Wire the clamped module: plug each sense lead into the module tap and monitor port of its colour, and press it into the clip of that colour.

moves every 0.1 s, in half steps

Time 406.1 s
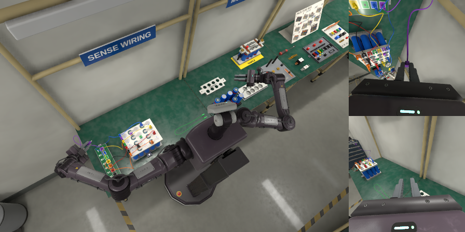C565 R622799472408534520522500598018e685783380 L392810347529553579439447558011e455751280

L532572513481526507500
L548576526484522506500
L573580542489516502500
L588568552494508501500
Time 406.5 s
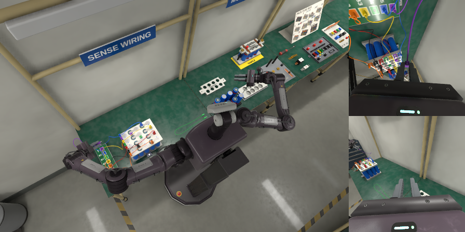C565 R622799472408534520522500598018e685783380 L403827354540563567451452573011e452749285

L591554551
L586540548499502502500
L578532546
L572526544500500500500
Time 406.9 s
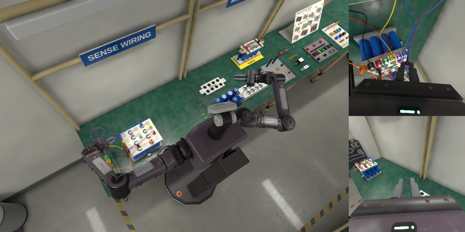C565 R622799472408534520522500598018e685783380 L421837365540564566453453575011e454752281

L570524543
L562526537
L551528528
L532514516503504507500
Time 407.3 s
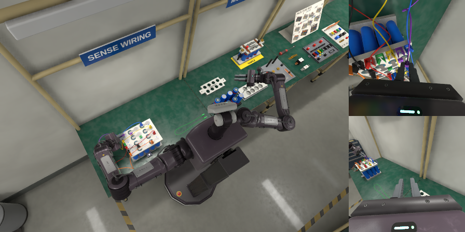C565 R622799472408534520522500598018e685783380 L434843373540564566453453575011e454754280

L517490506505508515500
L508478498509518527500
L509484494514526540500
L510492492518532550500
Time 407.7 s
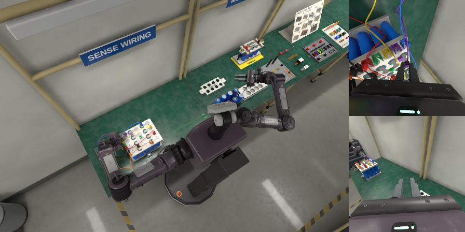C565 R622799472408534520522500598018e685783380 L437841374536567565473440576011e456749279

L507492493519536555500
L507490493521538556500
L509490494521538556500
L509490494520538558500
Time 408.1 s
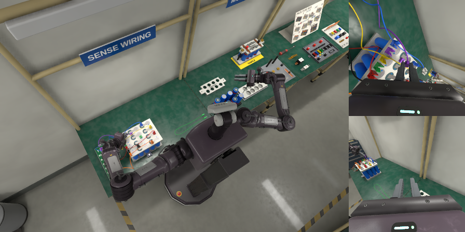C565 R622799472408534520522500598018e685783380 L439839373525570567522428566011e460741278

L509490494517538559500
L510492492512538558500
L509492494510540559500
L507492493507540559500
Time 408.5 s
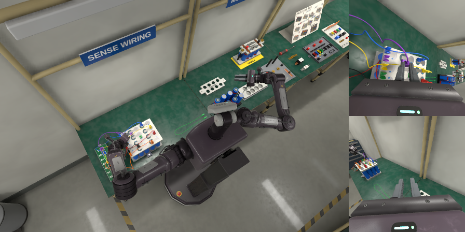C565 R622799472408534520522500598018e685783380 L440838372513571569569443546011e463733279

L507492493507540559500
L507492493506538556500
L506492494507534552500
L506492494507530545500e508478510
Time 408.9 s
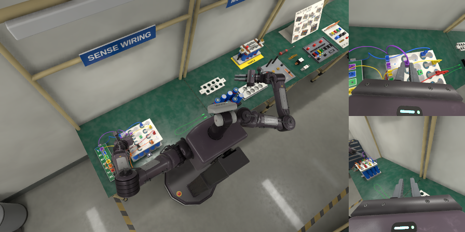C565 R622800472408534520522500598018e685783380 L442836371502571570595478520011e466727281

L506494494505524537500
L505500496501518527500
L503508499502512518500
L501510498502506508500
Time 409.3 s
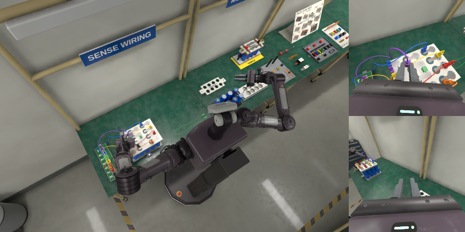C565 R622800472408534520522500598018e685783380 L443836371497570572600499505011e467725282

L499506497501502503500
hold
hold
hold
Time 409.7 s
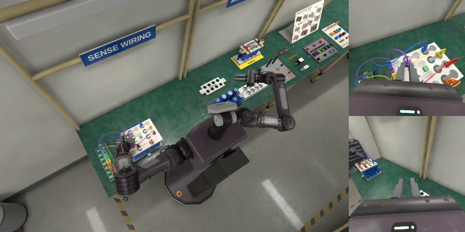C565 R622799472408534520522500598018e685783380 L443837370497569572600500504011e466726282

L516490498
L525484497
L520488499
hold
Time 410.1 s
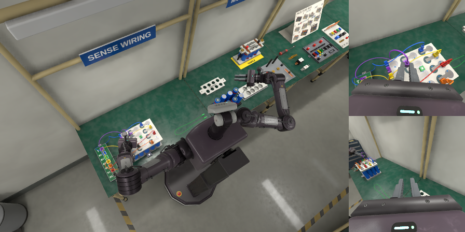C565 R622800472408534520522500598018e685783380 L446835370496570572600500505011e468724282

hold
hold
hold
hold
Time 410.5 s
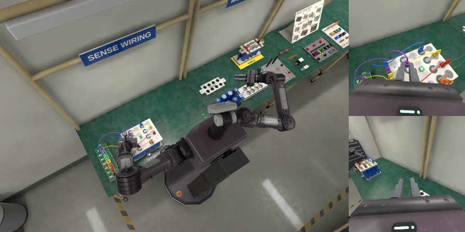C565 R622800472408534520522500598018e685783380 L446835371497570572600500505011e468724282

L502500497
hold
hold
hold
L494498520
